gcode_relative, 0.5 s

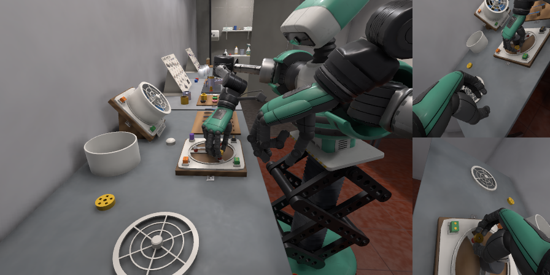R 421 79 906, 0 0 -100, 68 73 0, 21, tips 15 29 123, 24 64 125, 6 65 125, -10 41 59, -22 40 54. L 366 357 1048, 0 -1 -100, -82 58 0, 24, tips 15 -27 124, 24 -67 125, 6 -66 125, -10 -41 66, -21 -39 60. Camera 523 656 1237, -9 -90 -43, -99 11 -1

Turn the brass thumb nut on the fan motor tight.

T1 G91 G1 X-0.6 Y0.3 Z0.7 A0.1 B-0.2 C27.2 S6.5
T1 M100 (thumb) 1.3 11.6 -2.1
T1 M100 (index) -1.3 -7.5 -0.9
T1 M100 (middle) 0.0 -5.9 -1.8
T1 M100 (ring) 0.0 -0.5 0.7
T1 M100 (little) -0.2 -0.6 0.3
T2 G91 G1 X0.1 Y-0.1 Z0.0 A0.0 B0.0 C0.0 S24.3
